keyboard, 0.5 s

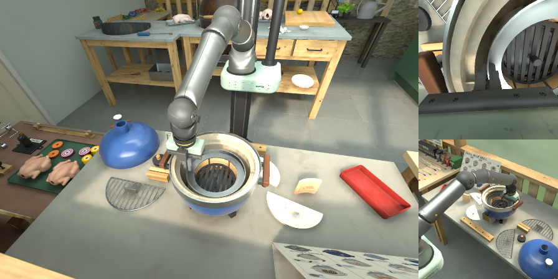R -95 513 421, -5 100 1, 97 5 -24, 4. Base. Camera 644, -3 68 73, 100 4 0

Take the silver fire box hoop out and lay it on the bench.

> d6 r37 s2 i2 j7 x3
